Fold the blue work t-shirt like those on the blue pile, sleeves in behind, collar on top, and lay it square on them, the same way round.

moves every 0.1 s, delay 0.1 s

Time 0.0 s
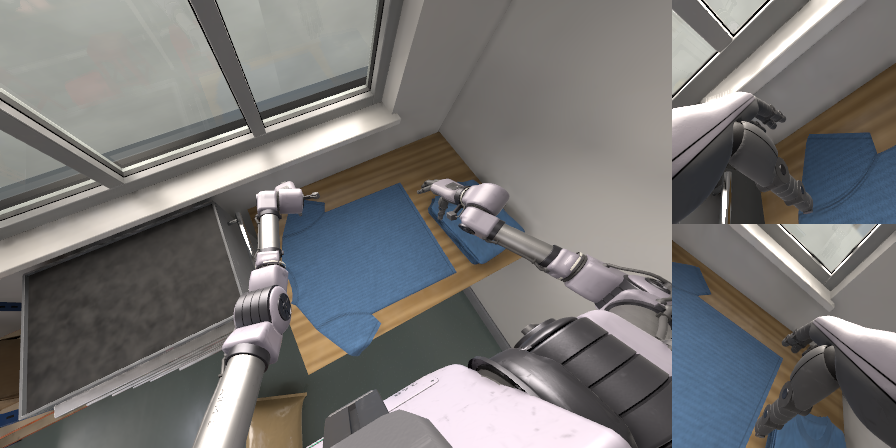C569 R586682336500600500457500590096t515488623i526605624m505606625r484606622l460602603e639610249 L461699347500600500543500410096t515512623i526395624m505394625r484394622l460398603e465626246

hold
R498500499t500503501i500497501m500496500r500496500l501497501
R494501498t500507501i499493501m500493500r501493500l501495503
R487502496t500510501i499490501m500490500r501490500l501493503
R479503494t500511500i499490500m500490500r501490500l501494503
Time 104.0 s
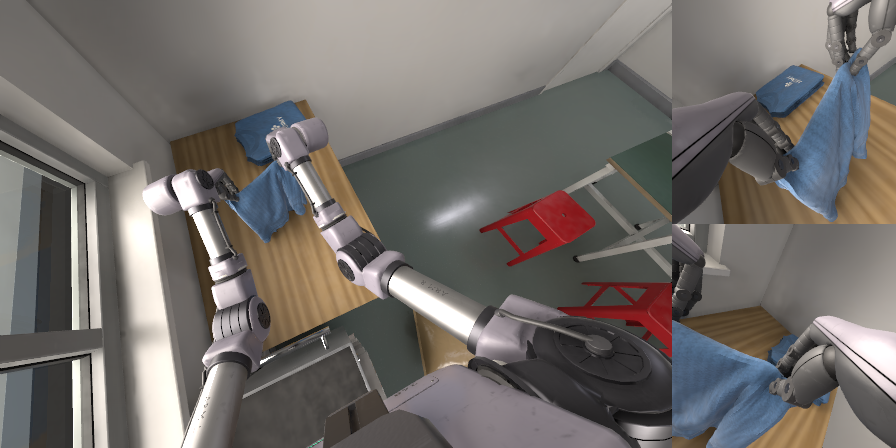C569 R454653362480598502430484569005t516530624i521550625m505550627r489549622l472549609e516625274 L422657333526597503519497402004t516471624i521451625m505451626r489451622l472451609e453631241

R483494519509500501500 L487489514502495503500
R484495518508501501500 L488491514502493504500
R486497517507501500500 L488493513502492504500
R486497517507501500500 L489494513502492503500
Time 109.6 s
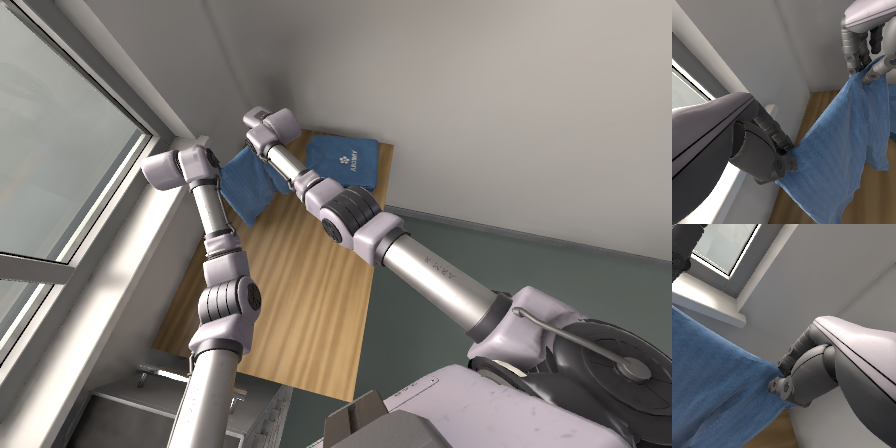C569 R437650381479594527431466564004t518531625i521550626m505550627r489548622l472549609e508599288 L409650349512598515544508411004t514470624i521452625m505451627r489450623l472451609e451620250

B505478511
B507472515
B509466518
B510460520
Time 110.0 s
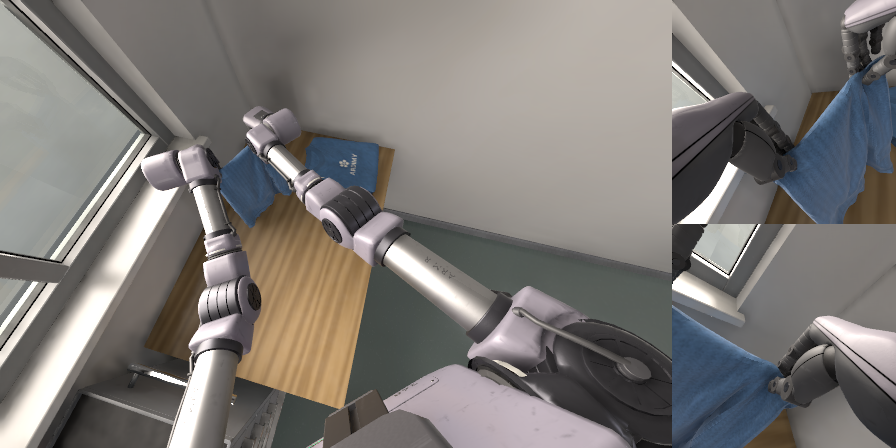C569 R437650381479594527431467564004t518531625i521550626m505549627r489548622l472549609e508599287 L409650349512598515544508411004t514470624i521452625m505451627r489450623l472451609e450620249

B511454523
B512450526
B513447528
B514443529
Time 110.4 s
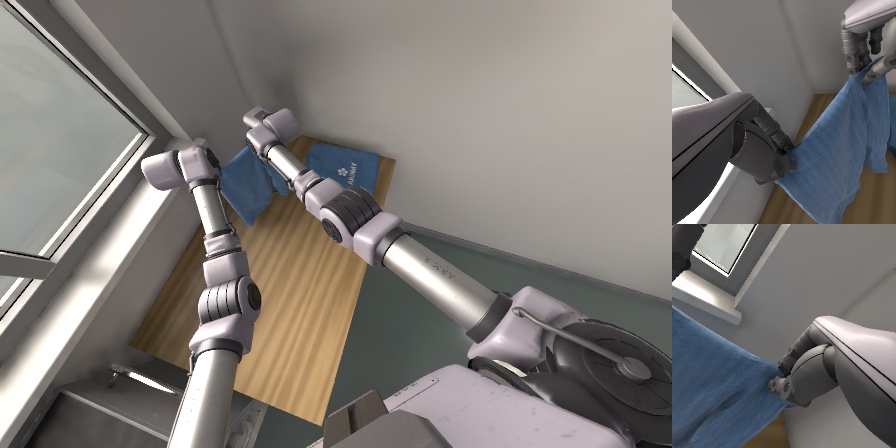C569 R438650381479594527431467564004t518531625i521550626m505549627r489548622l472549609e507599286 L409650349512598515544508411004t514470624i521452625m505451627r489450623l472451609e449620249

B516438531
B517436533
B518432535
B517432535
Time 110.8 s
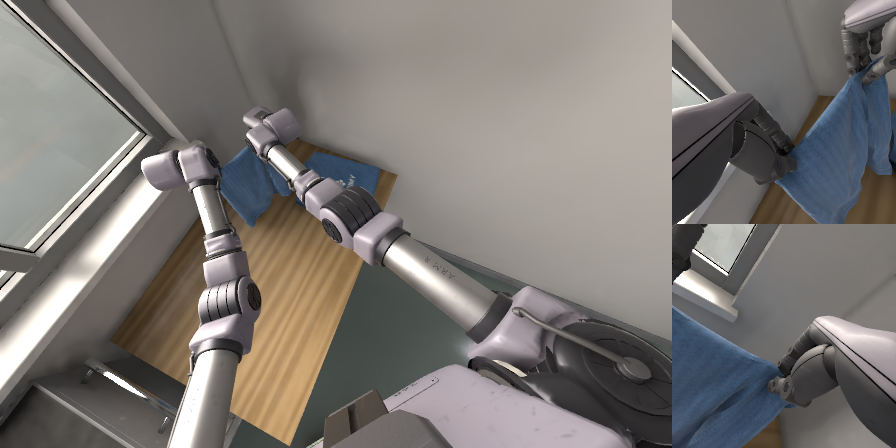C569 R438650381479594527431467564004t518531625i521550626m505549627r489547622l472549609e507599286 L409650349512598515544508411004t513470624i521452625m505451627r489450623l472451609e449620249

B518430536
B519428537
B519428537
B518430536
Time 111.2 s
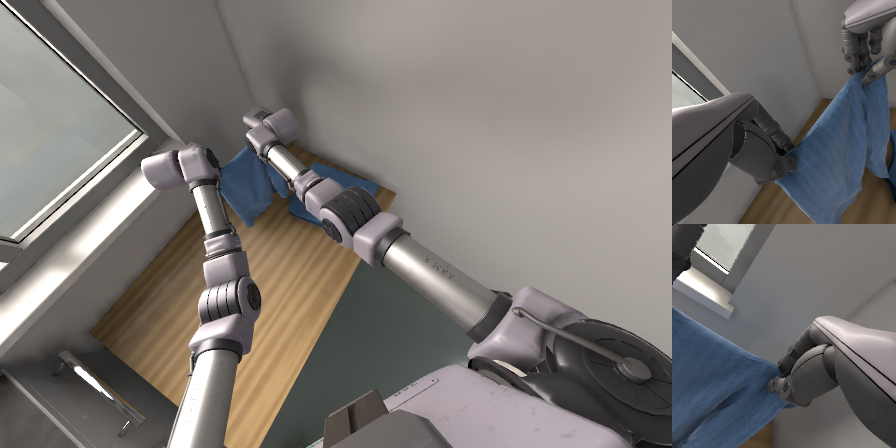C569 R438650382479594527431467564004t519531625i521550626m505549627r489547622l472549609e507599285 L409650349512598515544508411004t513470624i521452625m505451627r489450623l472451609e448620248

B517432535
B517433535
B517434534
B516437532
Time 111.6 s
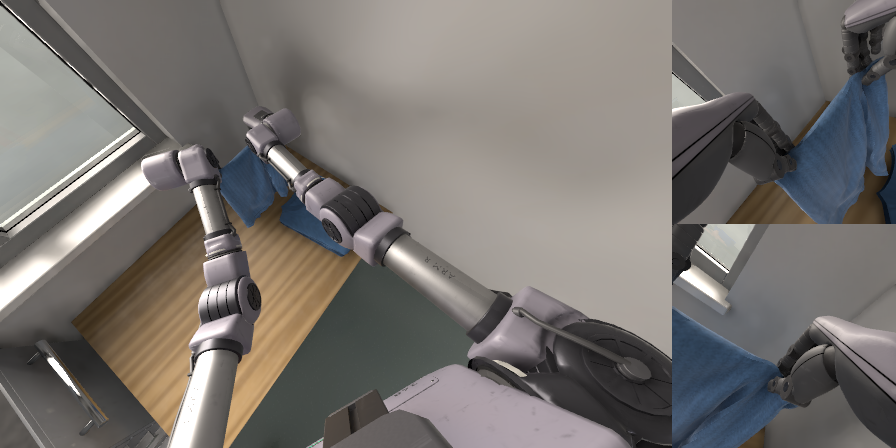C569 R438650381479594527431467564004t519531625i521550626m505549627r489547622l472549609e507599286 L409650349512598515544508411004t513470624i520452625m505451627r489450623l472451609e449620249

B516439531
B514444529
B513447527
B512452525
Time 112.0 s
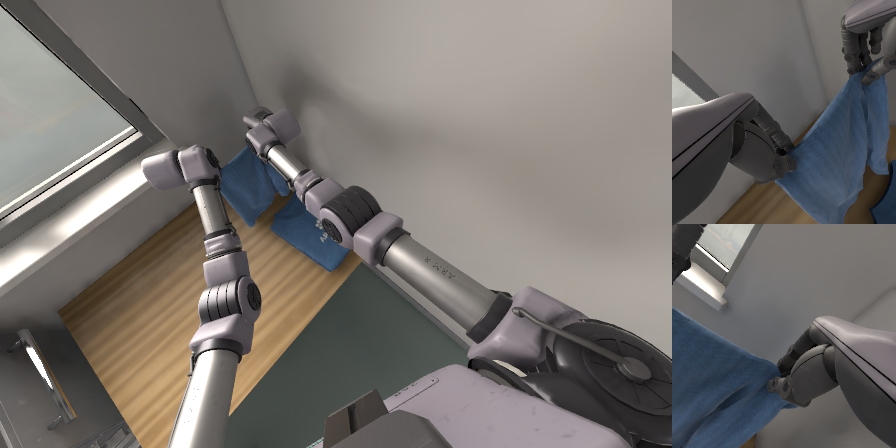C568 R438650382479594527431467564004t519531625i521550626m505549627r489547622l472549609e507599286 L409650349512598515544508411004t513470624i520452625m505451627r489450623l472451609e449620249

B511456523
B509462520
B508467517
B506474513
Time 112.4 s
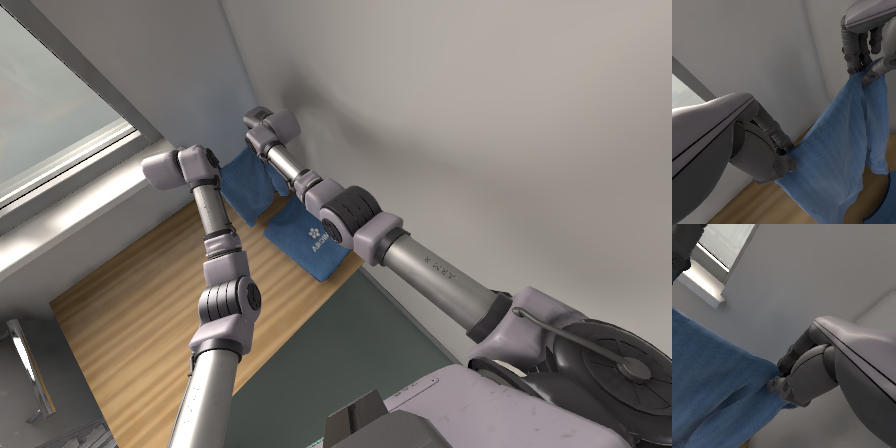C568 R438650382479594527431467564004t519531625i521550626m505549627r489547622l472549609e508599287 L409650349512598515544508411004t513470624i520452625m505451627r489450623l472451609e450620249

B505479510
B503486507
B502492504
hold
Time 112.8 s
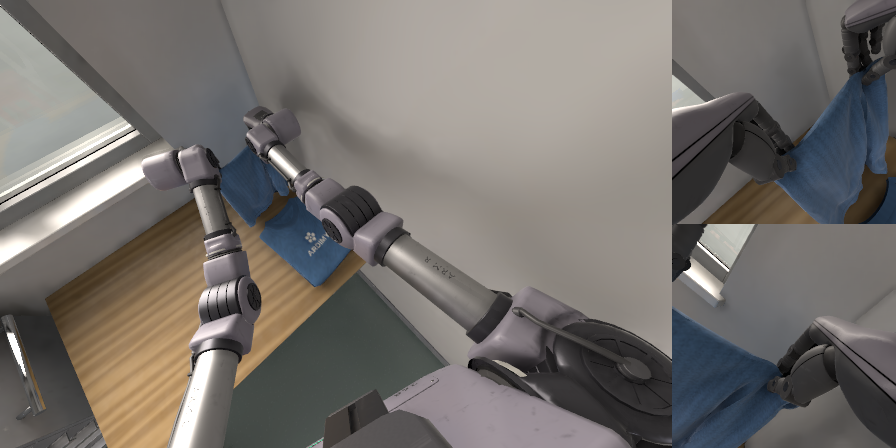C568 R438650382479594527431466564004t519531625i521550626m505549627r489547622l472549609e508599288 L409650349512598515544508411004t513470624i520452625m505451627r489450623l472451609e450620250

hold
hold
hold
hold
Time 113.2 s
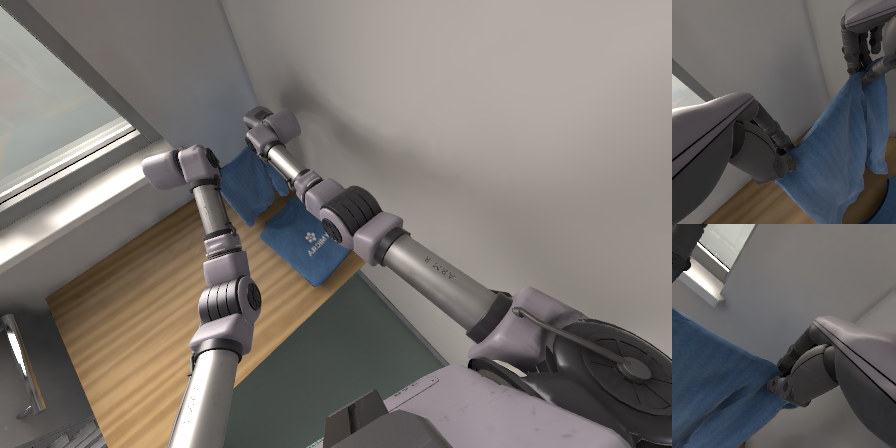C569 R437650381479594527431466564004t519531625i521550626m505549627r489547622l472549609e509599288 L409650349512598515544508411004t513470624i520452625m505451627r489450623l472451609e451620250

L500500500
hold
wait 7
R500501500 L500501500
R500508500e500508500 L500508500e500508500
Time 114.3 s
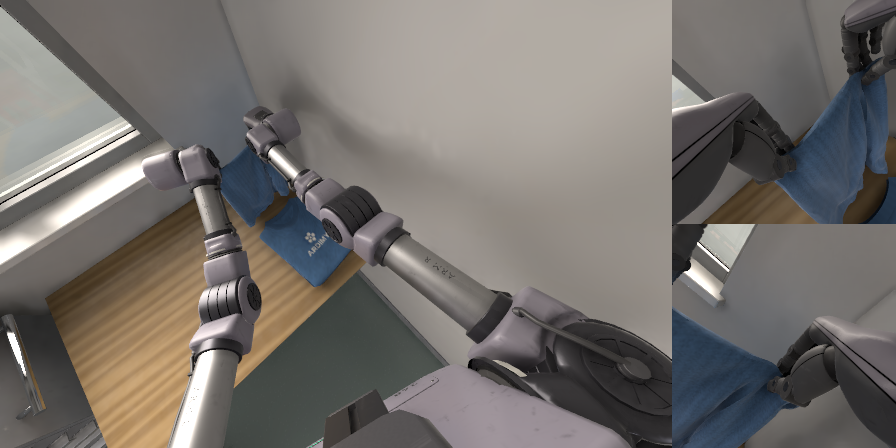C569 R438650381479594527431466564004t519531625i521550626m505549627r489547622l472549609e509599288 L409650349512598515544508411003t513470624i520452625m505451627r489450623l472451609e451620250

R500516500e500517500 L500517500e500517500
R500523500e500519501 L500523499e500522500
R500525500e500518502 L499524500e500523499
R500523501e500518502 L499523500e500522499
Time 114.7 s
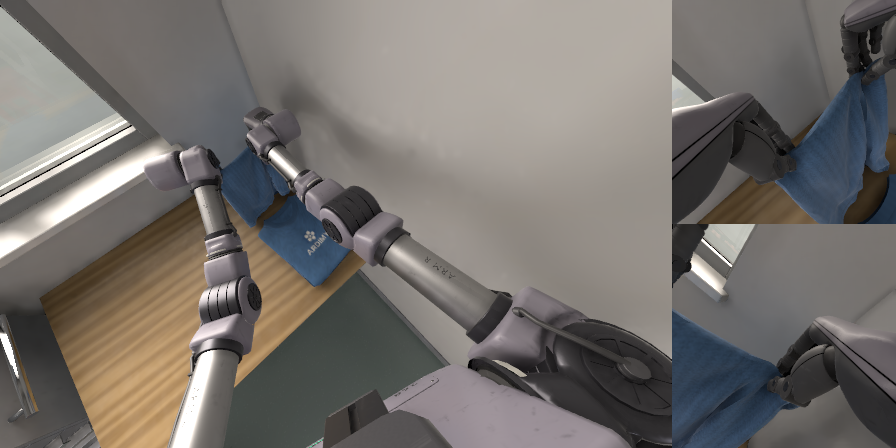C569 R437651381479594527431467564004t519531625i521550626m505549627r489547622l472549609e509599288 L409651349512598515544508411003t513470624i520452625m505451627r489450623l472451609e451620250

R500517501e500521500 L500518500e500520500
R500510501e500520498 L500510500e500515501
hold
hold
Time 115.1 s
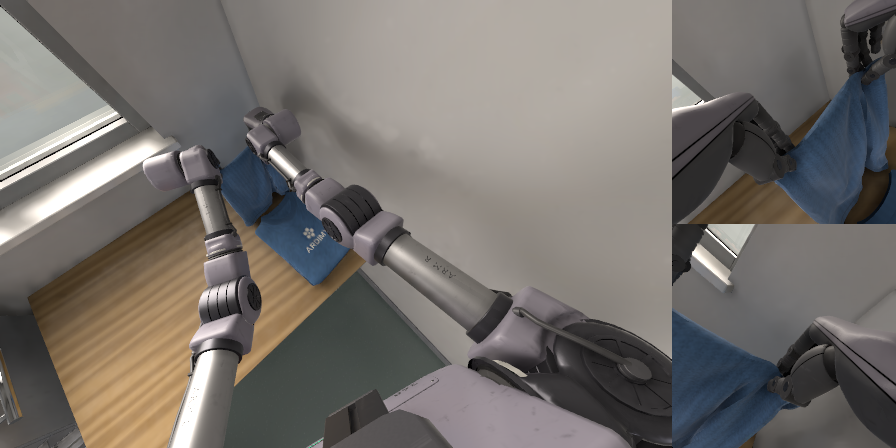C569 R437650381479594527431467564004t519531625i521550626m505549627r489547622l472549609e509599288 L409651349512598515544508411003t513470624i520452625m505451627r489450623l472451609e451620250

hold
hold
hold
hold
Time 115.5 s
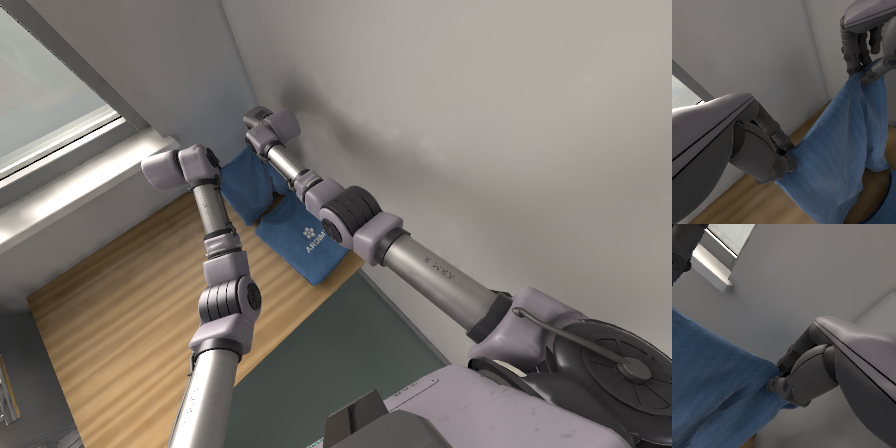C569 R437650381479594527431466564004t519531625i521550626m505549627r489547622l472549609e509599288 L409650349512598515544508411003t513470624i520452625m505451627r489450623l472451609e451620250

B494497500
B482492501
B468486502
B457481503
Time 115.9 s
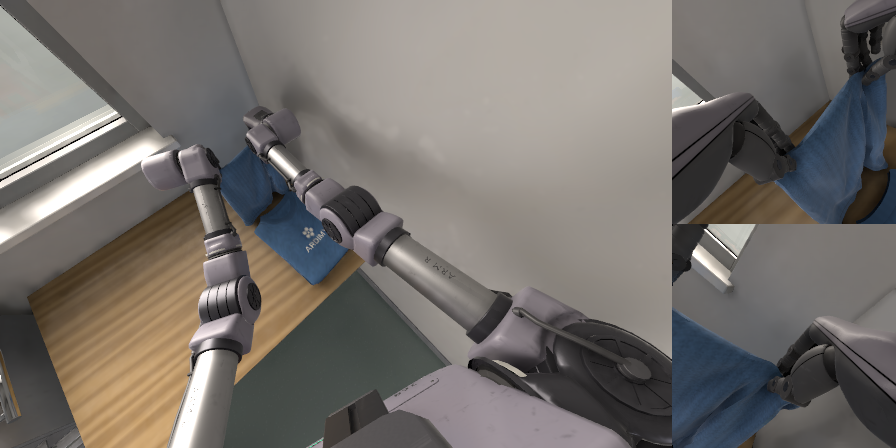C568 R437649382479594527431466564004t519531625i521550626m505549627r489547622l472549609e509599288 L409650349511598515544508411003t513470624i520452625m505451627r489450623l472451609e451620250

B450477503
B446476503
B449477503
B453479503
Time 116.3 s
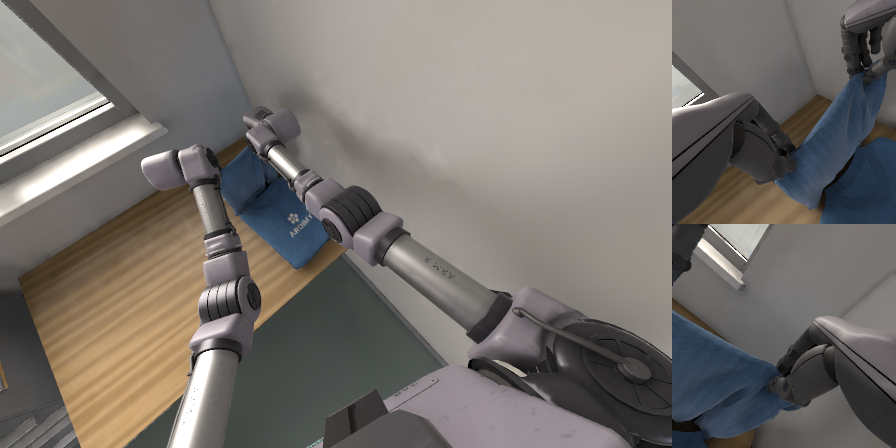C569 R438650381479594527431467564004t519531625i521550626m505549627r489547622l472549609e508599288 L409651349512598514544508411003t513470624i520452625m505451627r489450623l472451609e451620250

B463483503
B476489502
B490496501
hold
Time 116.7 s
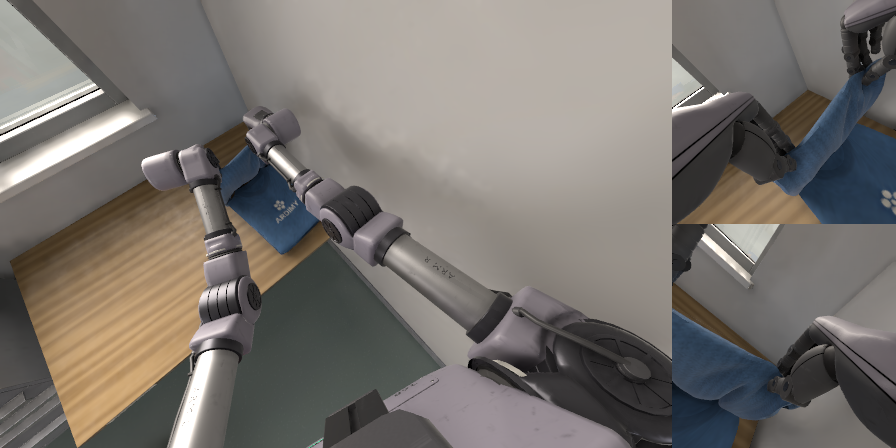C569 R438650381479594527431467564004t519531625i521550626m505549627r489547622l472549609e508599288 L409651349512598515544508411003t513470624i520452625m505451627r489450623l472451609e451620250

hold
hold
hold
hold
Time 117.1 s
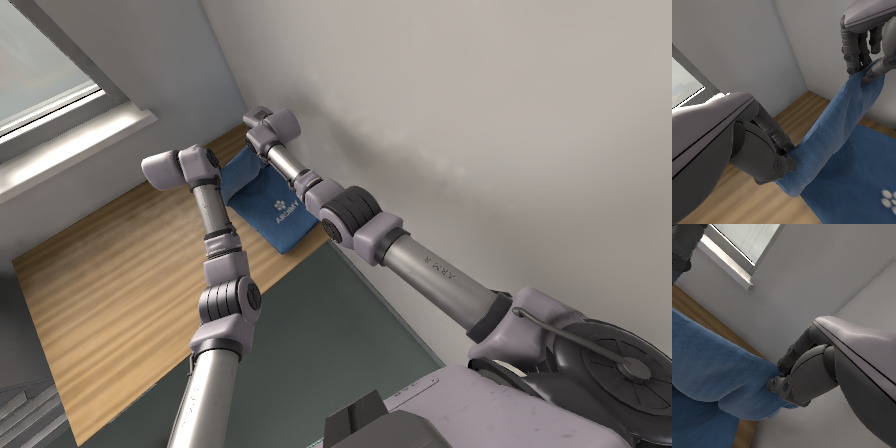C569 R437650382479594527431466564004t519531625i521550626m505549627r489547622l472549609e509599288 L409650349512598515544508411003t513470624i520452625m505451627r489450623l472451609e451620250

hold
L500500500
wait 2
R501500499 L501501499
R502502498 L502502498
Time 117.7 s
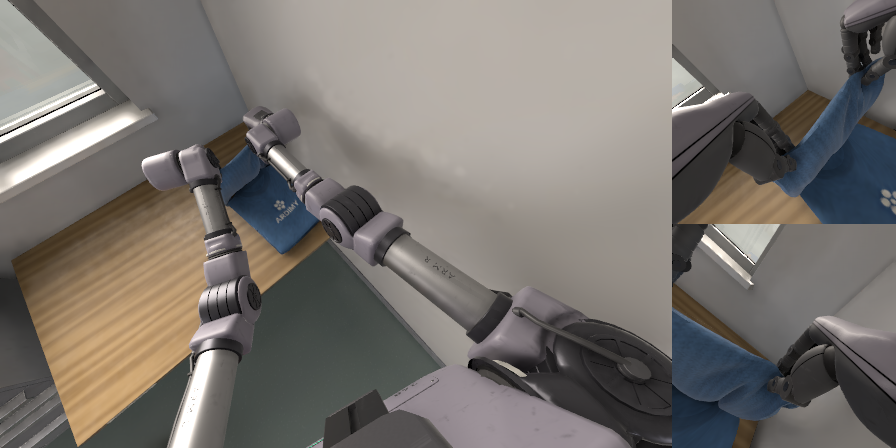C569 R437650381479594527431466564004t519531625i521550626m505549627r489547622l472549609e509599288 L409650349512598515544508411003t513470624i520452625m505451627r489450623l472451609e451620250

R503505497 L503504497500500499500
R505505496 L505506496500501499500
R507508494499500499500 L506508494500501499500
R509511492 L508510492500501498500
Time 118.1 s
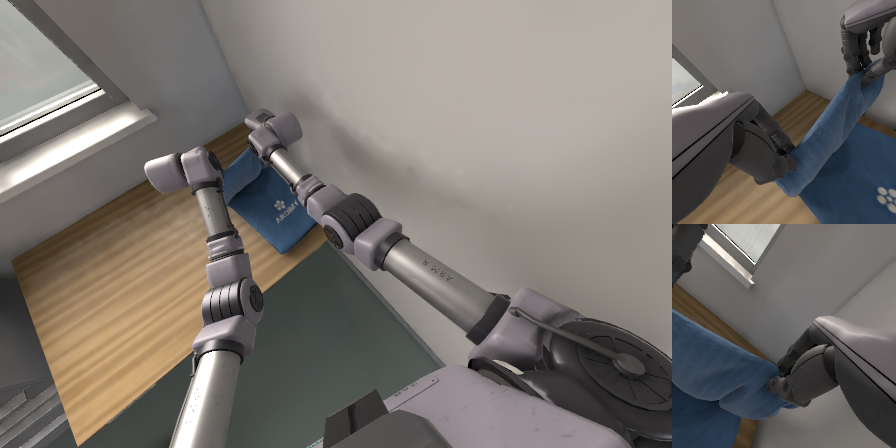C569 R439651380479594527431466564004t519531625i521550626m505549627r489547622l472549609e510605286 L410652348512598515544508410003t513470624i520452625m505451627r489450623l472451609e452622249

R510512492499500499500 L510513491499501498500
R511514491 L511515491499501498500
R512516490499500498500 L512516490500501498500
R512517490 L511516490500501498500
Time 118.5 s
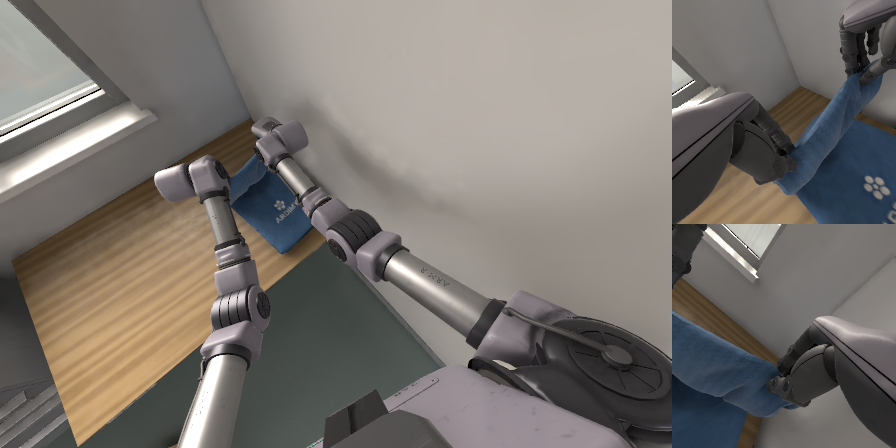C569 R443657377480595525431468565004t519531625i521550626m505549627r489547622l472549609e512614281 L415657344515598514543506410003t513470624i520452625m505451627r489450623l472451609e455626246

R510516491499500499500 L510517490500501498500
R510517492499501499500 L510517491499502497500
R510517492 L510516492
R510517491499500498500 L509517492500501498500
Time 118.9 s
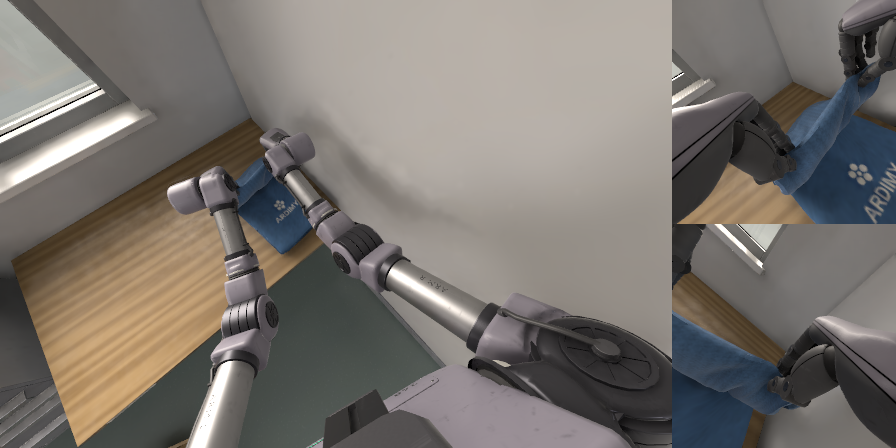C569 R448664372482596524431471566004t519531625i521550626m505549627r489547622l472549609e514621276 L420665340519597513541505409003t513470624i520452625m505451627r489450623l472451609e458631241

R510517492 L509518491500501498500
R509518492498500498500 L509519492500502498500
R509519493498500498500 L509518493500502498500
R509519493498500498500 L508518493500502498500
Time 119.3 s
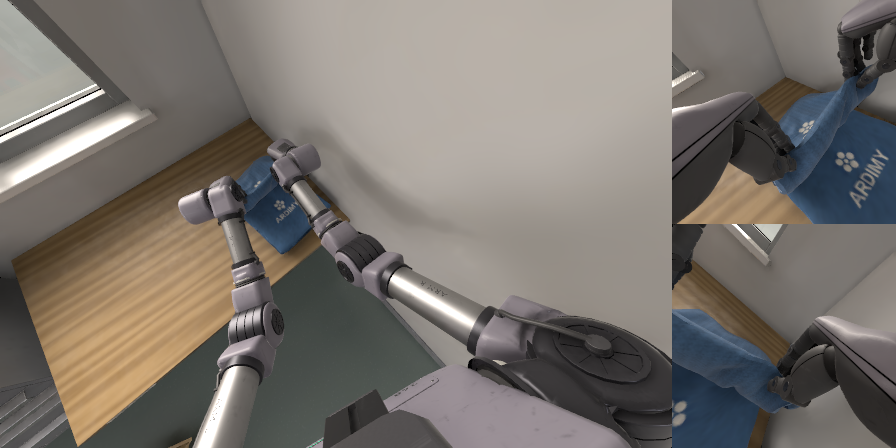C569 R452672369484596522430473566004t519531625i521550626m505549627r489547622l472549609e516626273 L424672337522597513539503408003t513470624i520452625m505451627r489450623l472451609e461635238

R508519493498500498500 L508519492499502497500
R508519493498500498500 L508519493
R508519494498500498500 L507519493500502498500
R507519494498500498500 L508519493500502498500
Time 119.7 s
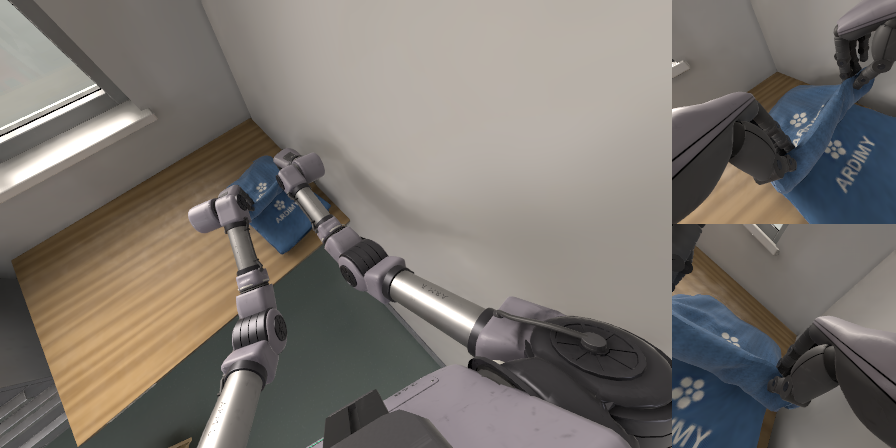C569 R456680365487597519429477567004t519531625i521550626m505549627r489547622l472549609e518629271 L427681334525596511537501407003t513470624i520452625m505451627r489450623l472451609e462637234

R505518495498500498500 L506517494500501498500
R505515496499500498500 L505515496500501498500
R504512497 L504513497
R503510497499500499500 L503510497500501499500
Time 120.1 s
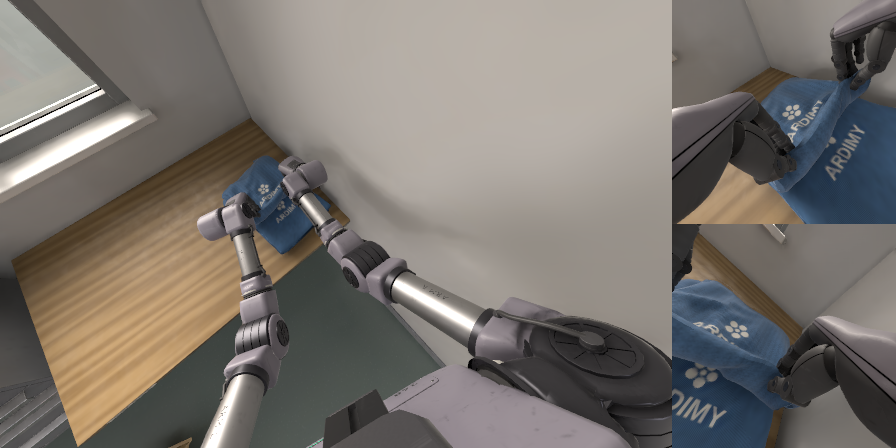C569 R459688363490598517429481568004t519531625i521550625m505549627r489547622l472549609e519630270 L430688331528595511535501406003t513470624i520452625m505451627r489450623l472451609e463639232

R502506499 L502506498
R501503500 L501503499
hold
L500501499
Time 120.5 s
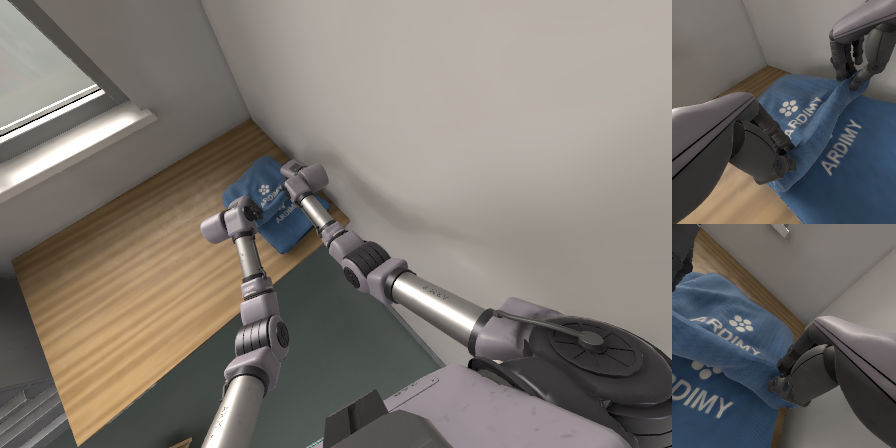C569 R459691362490598516429482568004t519531625i521550625m505549627r489547622l472549609e520630270 L431691331529595511534501406003t513470624i520452625m505451627r489450623l472451609e463640231

hold
hold
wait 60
B494497500
B481492500
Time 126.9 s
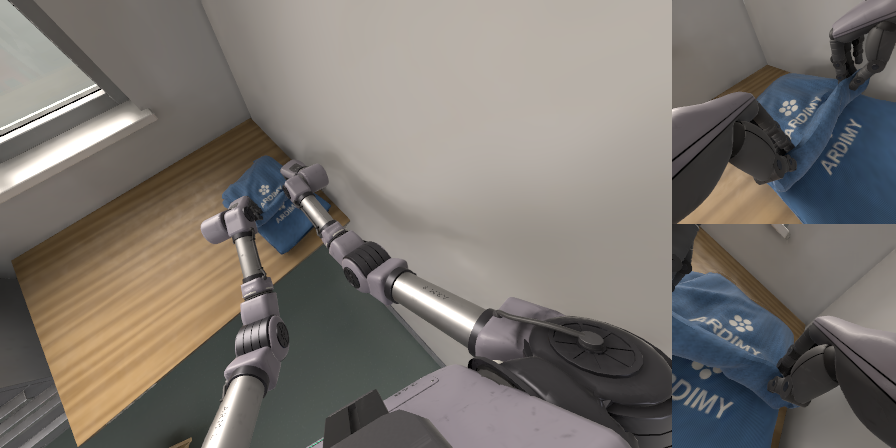C568 R459691362491598516429482568004t519531625i521550625m505549627r489547622l472549609e520630270 L431691331529595511534501406003t513470624i520452625m505451627r489450623l472451609e462640231

R503502498 B466486500
B458482500
B458482500
B468486500
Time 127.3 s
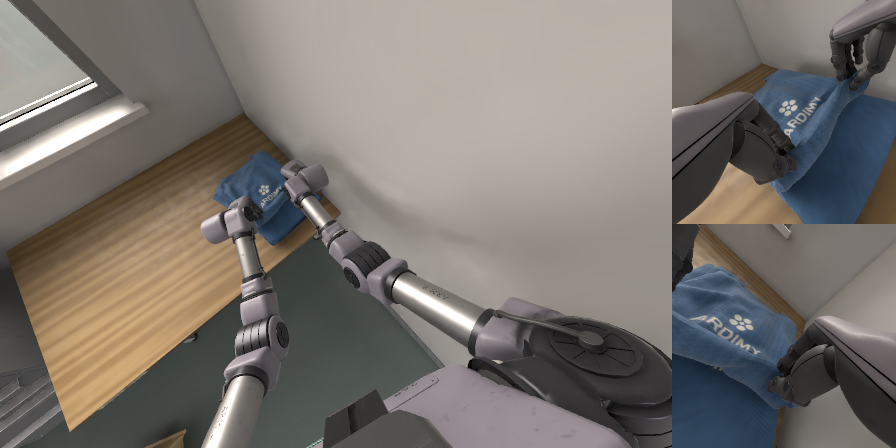C569 R460691362491598516429482568004t519531625i521550625m505549627r489547622l472549609e518630272 L431692330529595511534500406003t513470624i520452625m505451627r489450623l472451609e460640233

B484493500
hold
hold
hold
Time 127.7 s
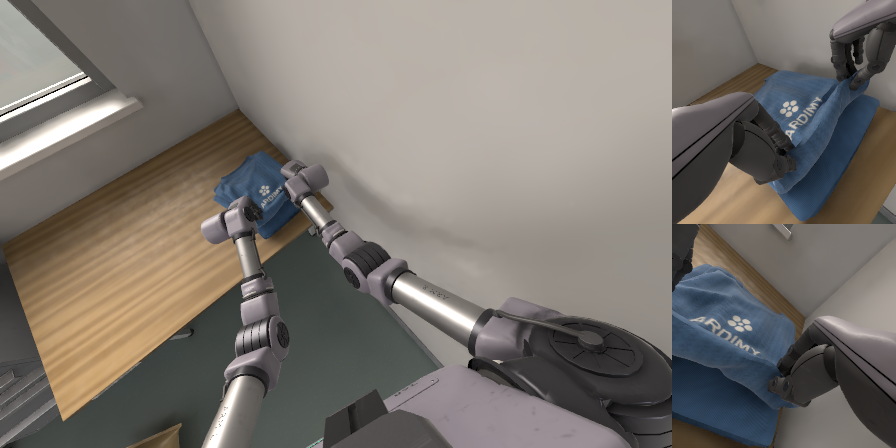C569 R460691362490598516429482568004t519531625i521550625m505549627r489547622l472549609e520631270 L431691330529595511534501406003t513470624i520452625m505451627r489450623l472451609e463640231

hold
hold
hold
hold
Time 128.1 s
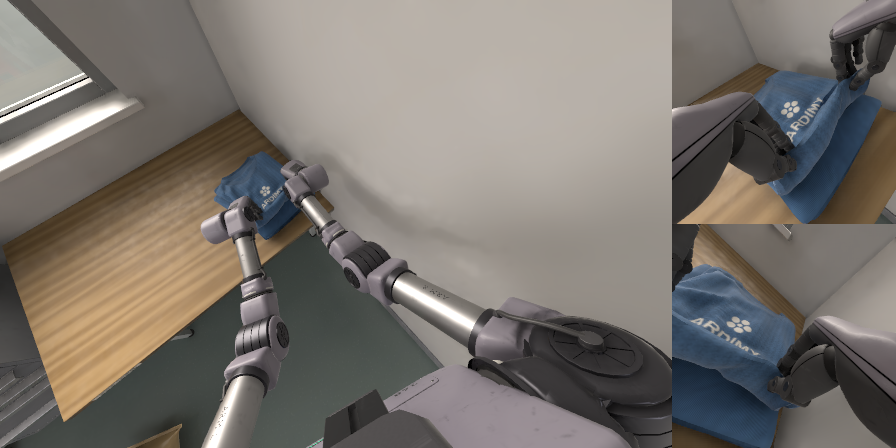C569 R460691362491598516429482568004t519531625i521550625m505549627r489547622l472549609e520630270 L431691330529595511534501406003t513470624i520452625m505451627r489450623l472451609e463640231

hold
hold
L500500500
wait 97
R501501499 L501501499
R502503498 L501503498500500499500
R503506497500500501500 L502506497
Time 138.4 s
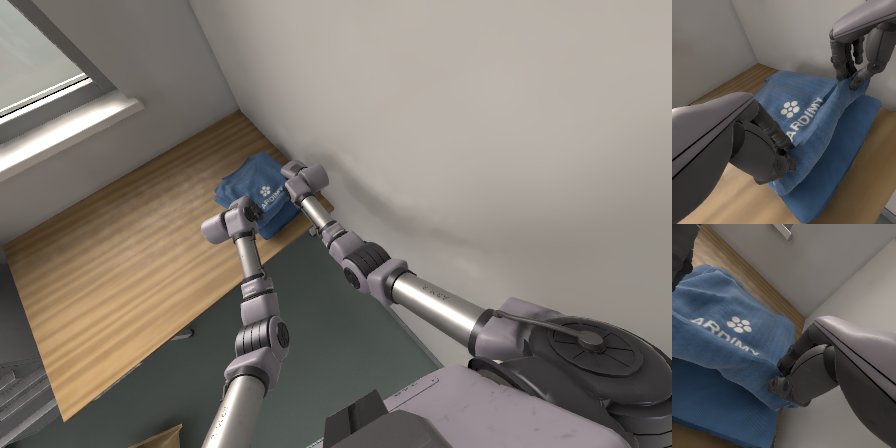C569 R460691362491598516429482568003t519531625i521550625m505548626r489547622l472549609e520631270 L432692330529595511534501406003t513470624i520452625m505451627r489450623l472451609e463640231

R504508497 L503508496500501498500
R506510496501501501500 L505509496501501498500
R506511495501501502500 L505510496501501498500
R506512495 L505511495500501497500
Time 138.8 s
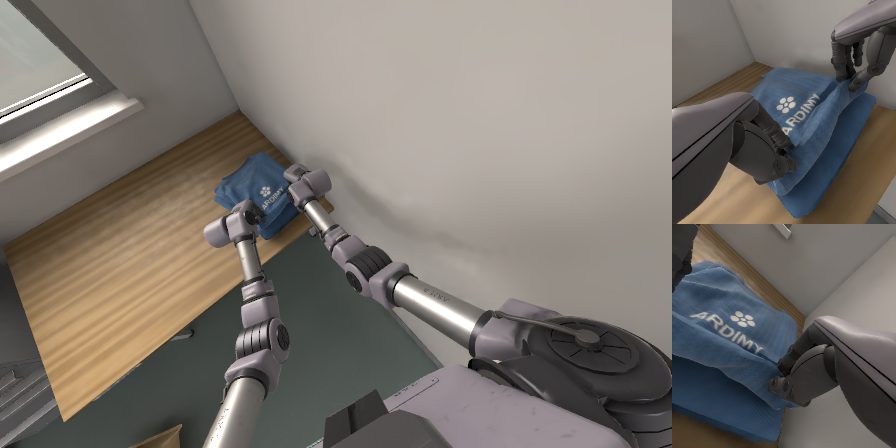C568 R461695360489598517430480568003t519531625i521550625m505548626r489547622l472549609e521633268 L433695329531594512533501406003t513470624i520452625m505451627r489450623l472451609e463641230

R505512496500500501500 L504511495500501497500
R504512497500500501500 L504511495501501498500
R505514496500500501500 L505514494501501498500r501507497
R505514495500500501500 L505515494500501498500
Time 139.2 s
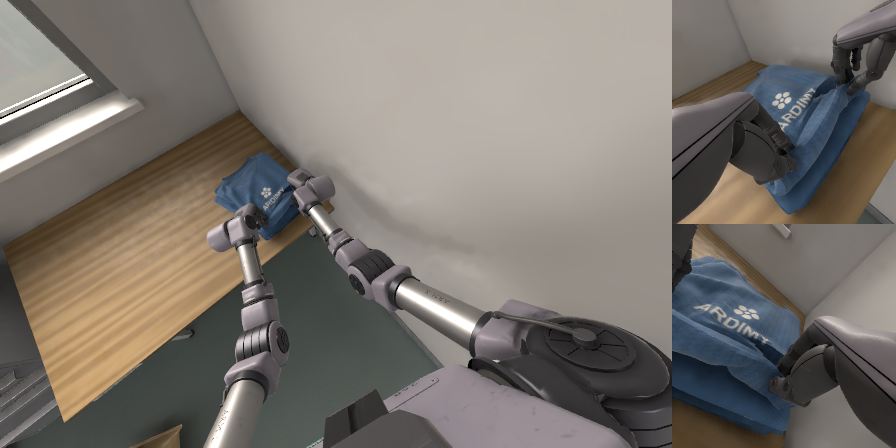C568 R463699359487598518430478568004t519531625i521550625m505548626r489547622l472549609e523635267 L435699328534593513531501405003t514470624i520452625m505451627r489451622l472451609e462642228

R505515494 L505515493499501498500
R504513494499499500500 L504514492499501498500
R503513493 L504515491
R503512493499500500500 L504514491
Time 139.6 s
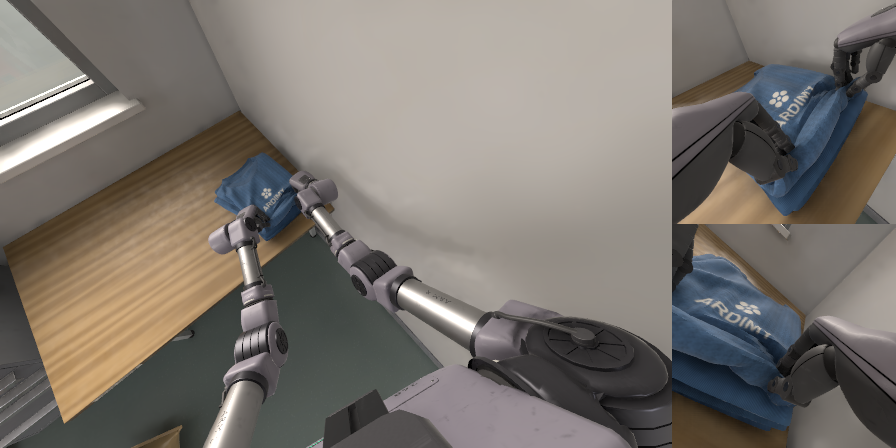C568 R464701359485597518430476568004t519531625i521550625m505548626r489547622l472549609e524636266 L435701328536592513530502405003t515470624i520452625m505452626r489454621l472451609e462642227

hold
hold
L504513491
hold
R502508494498500499500 L503510492498500498500
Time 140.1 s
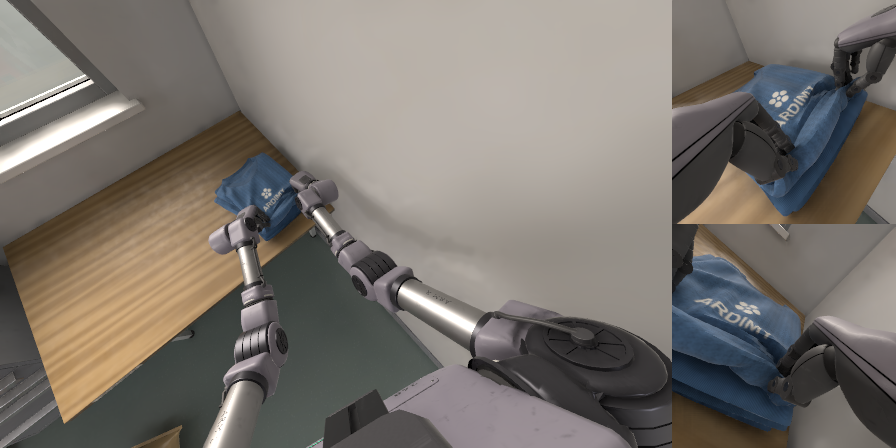C568 R464701359484597519431476568004t519531625i521550625m505548626r489547622l472549609e525636266 L435701328536592513530502405003t515470624i520452625m505452626r489454621l472451609e462642227

R501502496497500498500 L502503495497500497500
R501499497497500498500 L502499496497500497500
R501498496497500498500 L503499494498500497500
R503499495497500498500 L504499493
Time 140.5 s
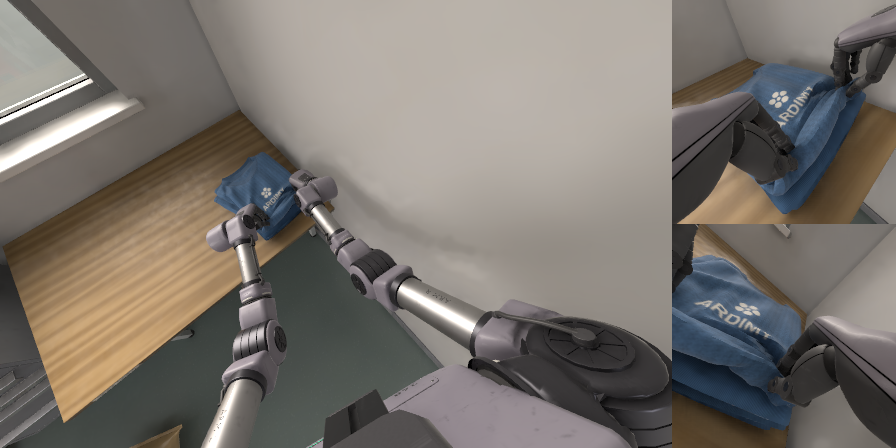C568 R464700359486598516430479568003t519531625i521550625m505548626r489547622l472549609e524635267 L436699328538592511530499405003t515470624i520452625m505452626r489453621l472451609e461642228

R504500494498500498500 L504501494500500498500
R504501495498500498500 L504502495r500505498
R503502497498500498500 L503502496
L503503497
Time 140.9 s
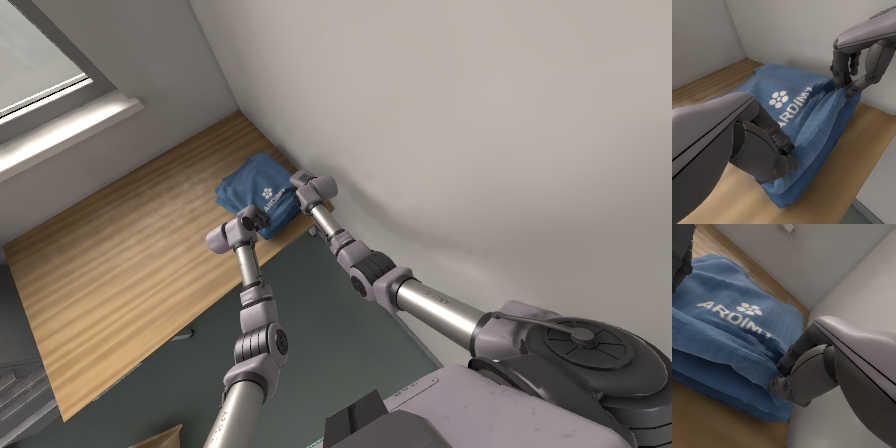C568 R466699357488599513430483569003t519531625i521550625m505548626r489547622l472549609e524636266 L437699326540591511530499405003t515470624i520452625m505452626r489454622l472451609e462643227

R502502499499500499500
hold
hold
R503500497500500499500m500488493 L502500496m500512493r500504498
R504500496t500530488i499486494m500496496r500506501l499505501 L502499494499500499500t503469488i499512494m500505496r500497499l499495501
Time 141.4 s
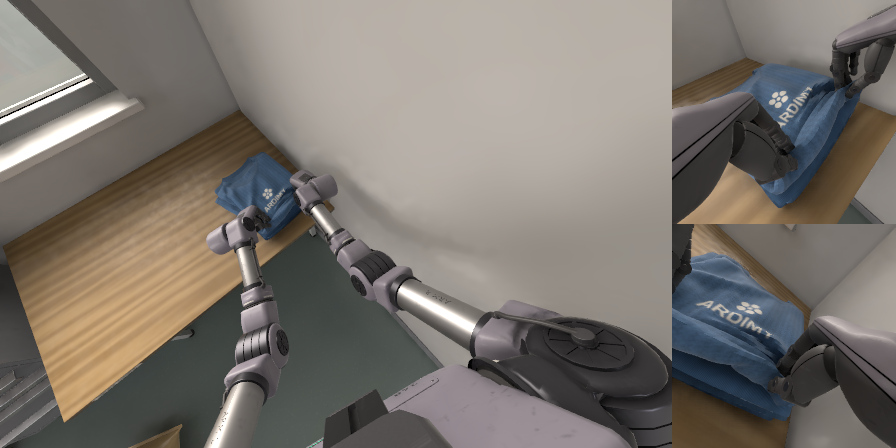C568 R466700357489599512430484569003t519531625i521550625m505548626r489547622l472549609e524636266 L437699326540591511530499405003t515470624i520452625m505452626r489454622l472451609e462643227

R505500495499500498500t497509497i501506500m500512501r499513501l497515501 L503499492498500497500t501490497i501492500m500490499r498483502l497484502
R506500495497500496500t496491500i502522501m500519500r498522500l495525501 L504499492497500496500t500508500i502476502m500479500r498476501l495475501
R505500495496500495500t497486500i502522499m500521499r498522499l496519500 L504499493495500495500t500514500i502479500m500477500r498481500l496481500
R505500495495500495500t498484500i502520498m500517498l498508499 L504498494494501494500t499517500i502481498m500481498r499489498l498492499
